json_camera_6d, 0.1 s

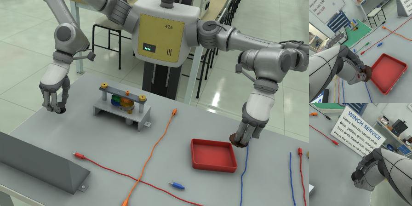R -327 6 881, -10 79 61, -36 54 -76, 29, tips 15 26 134, 26 71 135, 7 72 135, -11 43 65. L 262 99 770, -11 78 61, 36 -54 76, 9, tips 16 -36 134, 26 -63 136, 7 -61 136, -11 -46 63. Camera 648, 11 -79 -61
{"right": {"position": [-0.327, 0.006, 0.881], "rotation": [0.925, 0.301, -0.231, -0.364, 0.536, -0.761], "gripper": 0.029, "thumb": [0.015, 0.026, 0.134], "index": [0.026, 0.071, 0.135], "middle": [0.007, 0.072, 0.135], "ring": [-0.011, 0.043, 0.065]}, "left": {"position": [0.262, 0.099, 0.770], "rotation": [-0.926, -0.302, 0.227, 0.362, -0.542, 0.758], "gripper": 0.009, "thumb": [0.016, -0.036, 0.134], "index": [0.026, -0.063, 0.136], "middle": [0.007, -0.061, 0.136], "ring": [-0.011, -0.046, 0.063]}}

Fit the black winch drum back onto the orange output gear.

{"right": {"position": [-0.286, -0.022, 0.867], "rotation": [0.925, 0.301, -0.230, -0.364, 0.538, -0.760], "gripper": 0.015, "thumb": [0.016, 0.037, 0.132], "index": [0.025, 0.067, 0.134], "middle": [0.007, 0.067, 0.134], "ring": [-0.011, 0.045, 0.062]}, "left": {"position": [0.262, 0.099, 0.770], "rotation": [-0.926, -0.302, 0.226, 0.362, -0.542, 0.758], "gripper": 0.000, "thumb": [0.016, -0.043, 0.132], "index": [0.025, -0.058, 0.135], "middle": [0.007, -0.059, 0.135], "ring": [-0.011, -0.046, 0.063]}}
